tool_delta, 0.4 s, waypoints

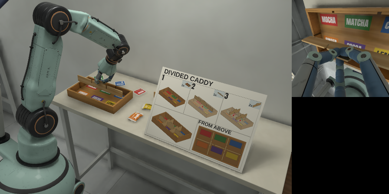R -228 702 1205, -46 86 21, 37 41 -84, 0, tips 0 -7 145, 6 2 145, -10 5 146. Base. Camera 1647, 0 55 83, 100 -1 0

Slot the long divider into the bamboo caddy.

R502504506500500500518t500518488i477488482m528485480 B500500500
